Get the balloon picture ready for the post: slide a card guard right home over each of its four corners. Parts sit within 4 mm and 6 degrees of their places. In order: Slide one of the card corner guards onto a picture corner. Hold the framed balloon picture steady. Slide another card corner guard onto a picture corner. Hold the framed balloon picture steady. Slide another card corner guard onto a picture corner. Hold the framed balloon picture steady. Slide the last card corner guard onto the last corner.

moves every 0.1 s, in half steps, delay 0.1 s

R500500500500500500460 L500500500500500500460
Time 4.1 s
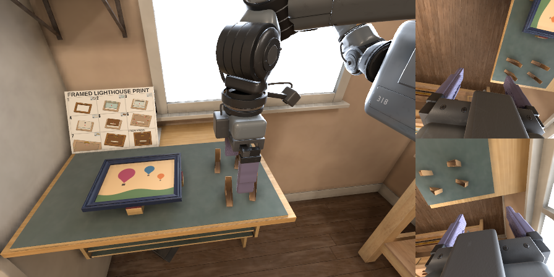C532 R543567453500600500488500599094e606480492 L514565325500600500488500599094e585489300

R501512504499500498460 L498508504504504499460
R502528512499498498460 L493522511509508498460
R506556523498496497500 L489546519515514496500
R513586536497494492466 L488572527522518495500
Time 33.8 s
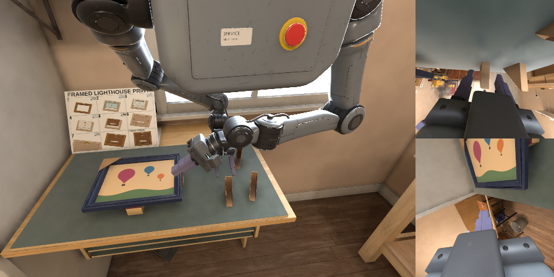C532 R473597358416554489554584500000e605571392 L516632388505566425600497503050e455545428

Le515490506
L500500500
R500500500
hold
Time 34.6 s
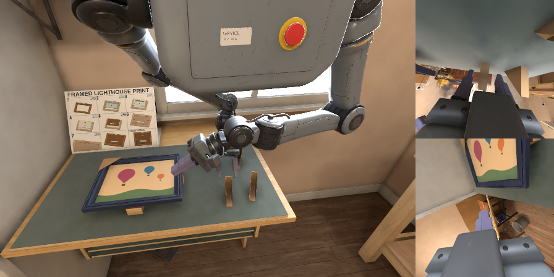C532 R473597358416553489554584499000e605571392 L517633387501567426600500501050e457545427

L500530467500498500481
L499524473
L499514486
R500500500 L501506494
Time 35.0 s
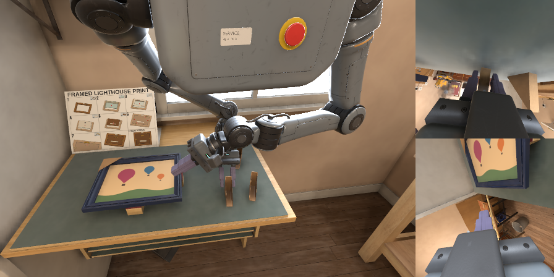C532 R473597358416553489554584499000e605571392 L516639380501567426600500502031e457548424

hold
L500500500
L500500500500500500489
hold
L500500500
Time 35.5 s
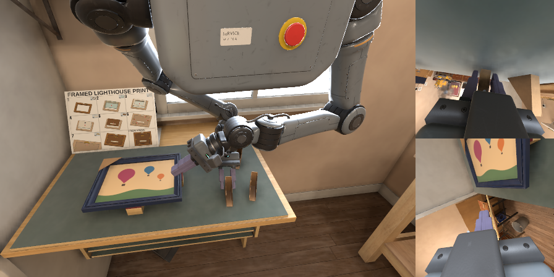C532 R473597358416553489554584499000e605571392 L516639380501567426600500502031e457548424

hold
hold
hold
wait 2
R498498501 L501480502500502500495
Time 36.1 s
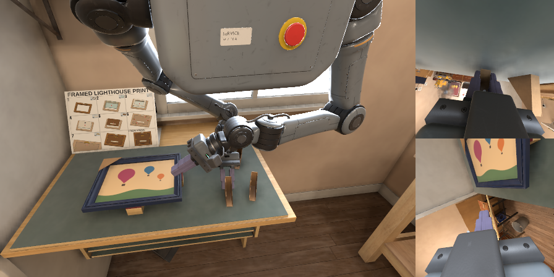C532 R473597358416553489554584499000e605571392 L516639380501567426600500502022e458548424

R498496504498500501500 L501460504499500498500
R496498508496500501500 L486446521496490485500
R493500513496500501500 L467440539491480469500e375472513
R488500517497498502500 L446444561490468452505e333464492
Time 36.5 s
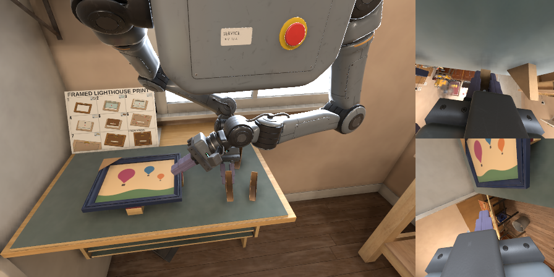C532 R473596359416553488554584497000e605571394 L515630383510565425600492506021e442544427

R489504519 L436452574490458439500e316470457
R488506520497498500500 L427452576495452435500e320474424
R487506523497496500500 L422450569500448439500e341476402
R490508523 L417452566505444442500e364474386
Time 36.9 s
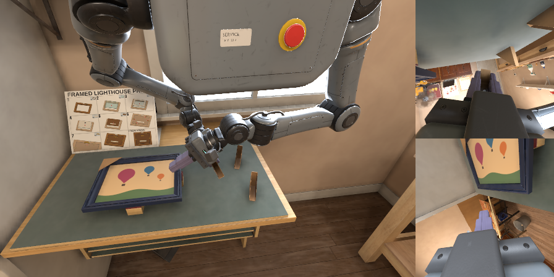C532 R470597364416552485553585496000e603571399 L500619398558547433580453536021e405538413

R490510526499498498500 L410454564509442444500
R489510524 L404458556516442446500
R485512530500498497500 L397460551521440450500
R484514531502498496500 L391462540525438455500
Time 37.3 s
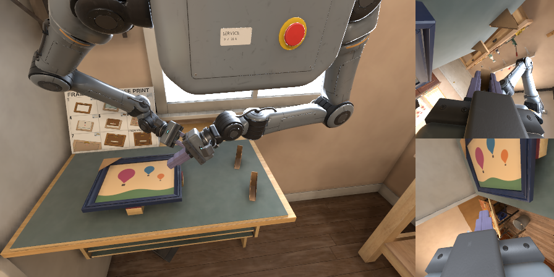C532 R468599370417553484554584496000e601570404 L481609412593520470534424555021e384533386

R483514536502498496500 L387464528526438459500
R485516535501498494500 L393470513528444468500
R485516535502500496500e478498527 L404476502528450478500
R483518534502500496500 L409480495526454485500
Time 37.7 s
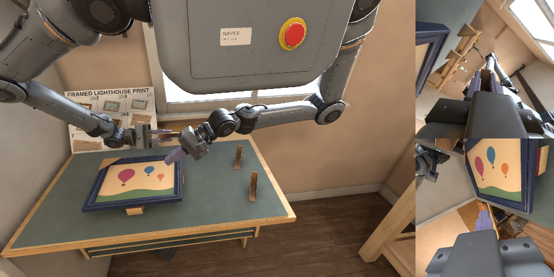C532 R464603377419556483557582498000e596570409 L458601417599495513490410543021e378530362

R482516535503500495500 L415484486527458492500
R481516538503500495500 L420488479525458496500
R481516538503502495500 L424492471523456500500
R480516536503502495500 L429496465521454504500e522508424
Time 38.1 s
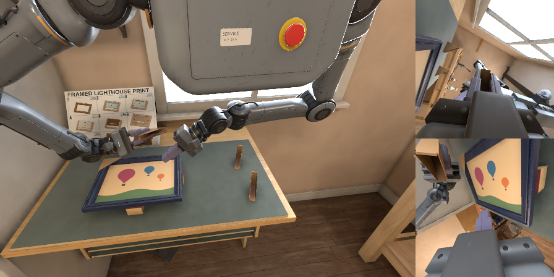C532 R460606386421559485560580500000e591570413 L439597414590485541476405519021e380529344

R476516537505502493500 L431498461519452505500e530514422
R474518544507502492500 L429500452519446508500
R470516546507502492500 L427504440516438510500
R467516549507504492500e456494522 L424510427512430511500
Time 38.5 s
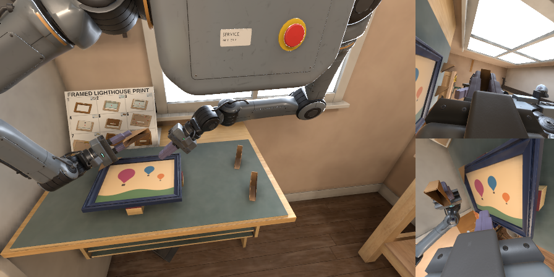C532 R454610394424563488564577502000e584570416 L424597405570482569479402496021e388532325

R463516553507506492500e453492522 L425516414508424514500
R460514552508506491500 L429524403503420513500
R460514549508506491500 L436532397497418510500e634522396
R459514548507504492500 L443540392495418507500e651524411
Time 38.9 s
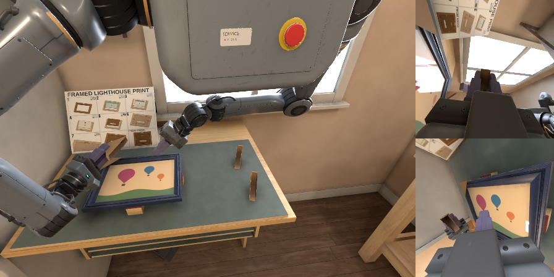C532 R446614406427569495568573504000e573568420 L408600387524483596495401484021e411536302

R454516549507504492500 L448546386491420505500e657522431
R449518545507506492500 L451550380486420498500
R449520538508506494500 L455556375482420494500
R461530528506504495500 L462568372480422491500
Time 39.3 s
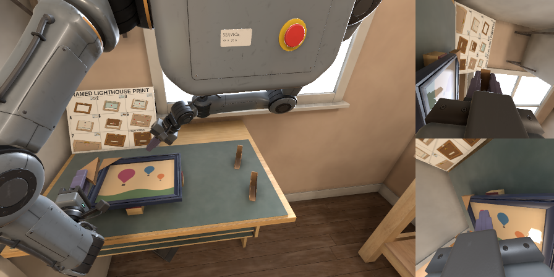C532 R435618416431573501573569504000e560566422 L397610363466491594504400492021e442540292

R478540517504502499500 L472578371478426485500
R492544506e488496497 L487580400482442484500
R499540498 L501576443487462487500
R498526501 L508556484494480492500
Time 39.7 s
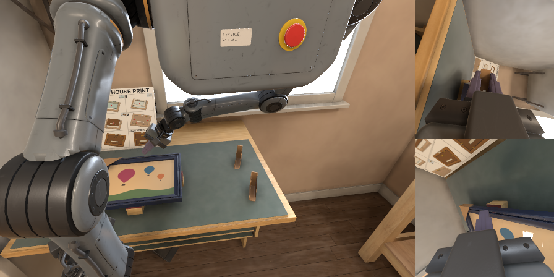C532 R431626419432573504573568505000e555565421 L392626340427507568495400505021e458546295

R500518500 L513530507498494497500
R500510500 L509512511
R500510500 L503504508
hold
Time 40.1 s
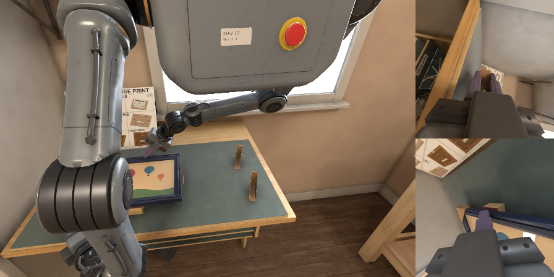C532 R431628419432573504573568505000e555566420 L394632341424510564492400506021e460549298

hold
L502500503
L505500509
L507502512
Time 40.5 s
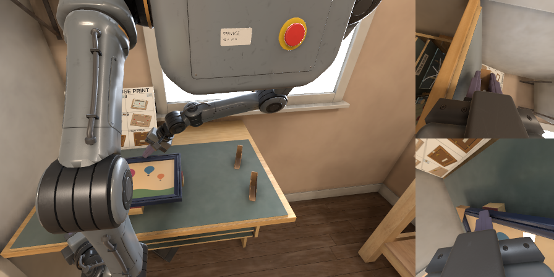C532 R431628419432573504573568505000e555566420 L394632342424510565492401507021e460549298

L507500512
L506498511502500503500
L507498512502502506500
L505496509502502506500
